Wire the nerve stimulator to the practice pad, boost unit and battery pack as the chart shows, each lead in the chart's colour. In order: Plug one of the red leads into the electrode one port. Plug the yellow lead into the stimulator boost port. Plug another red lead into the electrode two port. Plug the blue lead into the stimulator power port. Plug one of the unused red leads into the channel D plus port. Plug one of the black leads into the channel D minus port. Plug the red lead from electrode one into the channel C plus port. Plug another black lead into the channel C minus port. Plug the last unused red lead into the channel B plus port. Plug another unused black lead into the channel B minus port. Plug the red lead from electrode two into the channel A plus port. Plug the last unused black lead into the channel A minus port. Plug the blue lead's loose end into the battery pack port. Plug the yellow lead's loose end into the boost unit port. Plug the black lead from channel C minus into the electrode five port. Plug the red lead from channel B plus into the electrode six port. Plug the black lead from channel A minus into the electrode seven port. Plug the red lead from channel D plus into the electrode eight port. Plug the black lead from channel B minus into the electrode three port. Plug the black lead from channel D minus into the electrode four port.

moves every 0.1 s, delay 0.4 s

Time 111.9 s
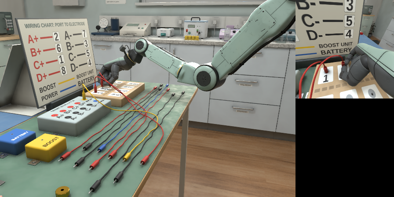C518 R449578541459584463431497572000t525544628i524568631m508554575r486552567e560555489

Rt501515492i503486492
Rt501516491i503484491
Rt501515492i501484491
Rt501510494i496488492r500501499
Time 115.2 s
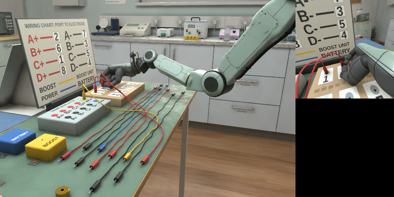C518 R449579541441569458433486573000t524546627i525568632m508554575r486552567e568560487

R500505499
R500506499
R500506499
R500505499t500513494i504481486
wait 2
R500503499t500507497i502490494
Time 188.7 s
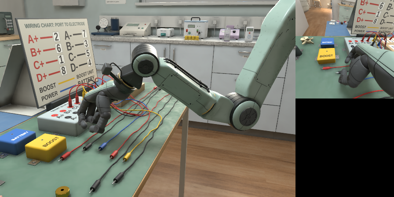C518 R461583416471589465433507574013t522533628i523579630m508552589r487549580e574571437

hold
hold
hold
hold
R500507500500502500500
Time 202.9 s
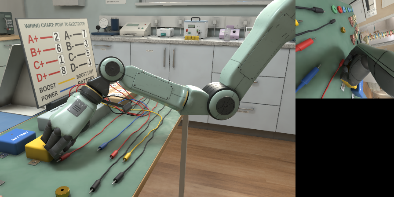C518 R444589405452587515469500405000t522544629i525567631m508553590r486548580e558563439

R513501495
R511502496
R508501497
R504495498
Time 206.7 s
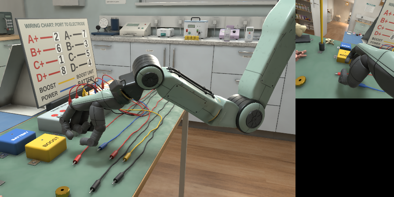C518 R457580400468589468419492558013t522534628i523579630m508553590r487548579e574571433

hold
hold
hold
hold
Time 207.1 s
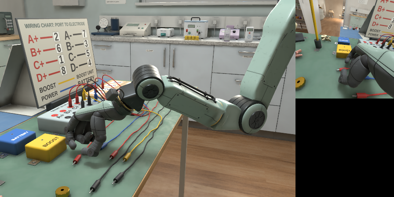C518 R457585400468589467420493560013t522534628i523579630m508553590r487548579e576572434

hold
R501507500498500497500
R502513500496499494500
R502514500
R501512500499500499500
R500510500
R500508500
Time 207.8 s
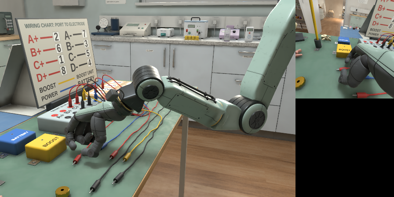C518 R458587400471589465420497560013t522534628i523579630m508553590r487548579e576571434

R500506500
hold
hold
Rt499503501i500497501
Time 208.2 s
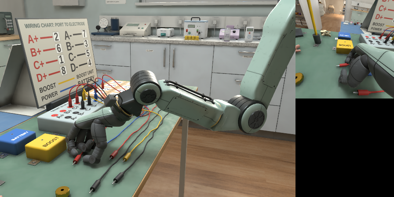C518 R458591400473589464420500560013t523534628i523579630m508553590r487548579e576572435

Rt499504501i500496501
R500506499i500496501
Rt499503500i501495500
Ri501495500
Rt499502500i500495500
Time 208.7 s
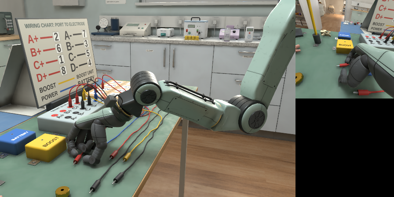C518 R458591400473589464420500560010t523535628i523577630m508553590r487548579e576572435

Rt499502500i500498500
Rt499503501i500501500
Rt500502499i501497498m500500499
Rt500505498i501493497m500499496r500500497
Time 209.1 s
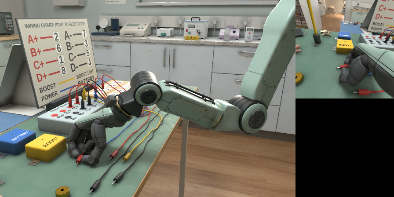C518 R458591400473589464420500560005t523538628i524572631m508553590r487548579e576572434

Rt500508496i502489495r500500496
Rt500508497m500500496
Rt500508498i501493498m500500496r500500497
Rm500500496r500500497
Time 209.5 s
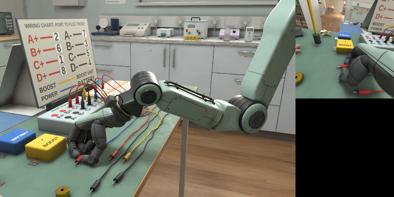C518 R458592399473589464420500560003t524539628i525571630m508553589r487548579e576572434

Rt499508497i501492497m500500496r500500497
Rt499509497i501492497m500500496r500501497
hold
Ri502491496m500500497r500501497
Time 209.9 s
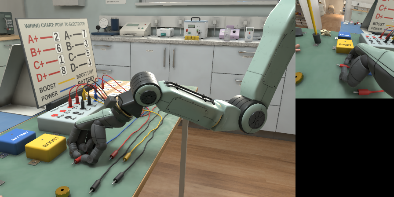C518 R458592400473589464420500560000t524541627i525567629m508552583r487548574e576572434

hold
Rt500510496m500501498r500501498
hold
Rm500502499r500502499
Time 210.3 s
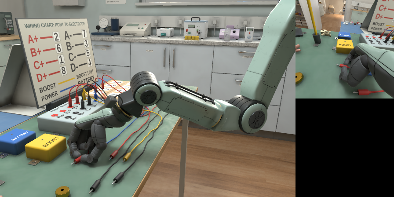C518 R458592400473589464420500560000t524542628i525566630m508552579r487549571e576572434

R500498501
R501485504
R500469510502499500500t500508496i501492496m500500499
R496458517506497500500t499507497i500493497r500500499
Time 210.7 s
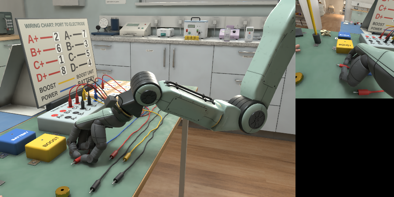C518 R458592400473589464420500560000t524542628i526566630m508554576r487551568e576572435

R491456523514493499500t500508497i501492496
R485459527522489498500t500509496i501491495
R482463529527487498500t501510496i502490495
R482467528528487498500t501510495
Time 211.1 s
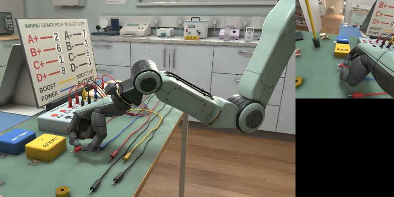C518 R458580404473590467419497558000t523542628i525566630m508554575r487552568e573570434

R483471527528487498500
R483475528529487498500
R483480529529487499500
R483486528528487499500
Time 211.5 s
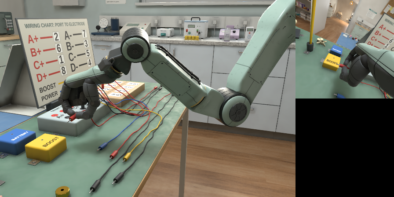C518 R450561419479598502409480535000t523542629i525566631m508554575r487552567e560564432

R484491527528487499500
R485495527528486499500
R486501527528486499500
R486505527528487499500
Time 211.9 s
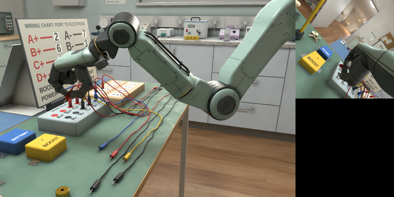C518 R442553434477589539404473505000t523542629i525566631m508554575r487552567e553559432

R486508526528487499500
R486511527528486499500
R487520527524488499500
R487529526516492500500
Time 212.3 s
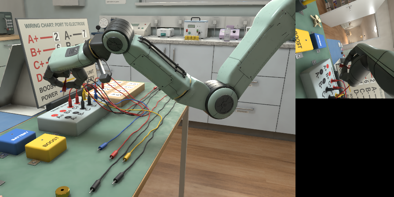C518 R435551447468567567405479475000t523542629i525566631m508554575r487552567e554561435

R491534519509495500500
R496532509
R500524501
R500511499t500506497i501493496
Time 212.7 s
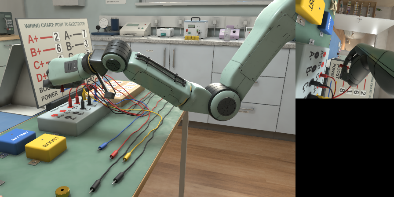C518 R428560459458544579410492456000t523542629i525566631m508554575r487552567e558564440

Rt500504498i500495497
hold
hold
hold
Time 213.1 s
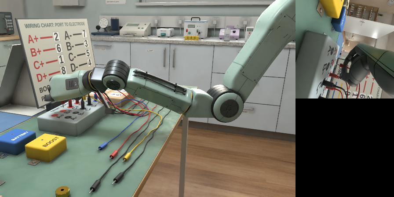C518 R428567460456543579411492455000t523542629i525566631m508554575r487552567e561566441

hold
hold
R500504499502500500500
R499507498504500500500
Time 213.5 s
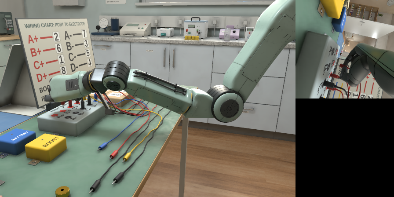C518 R428567460456543579411492455000t523542629i525566631m508554575r487552567e561566441

R499507498503500500500
R499505499
R500505499
R500504499
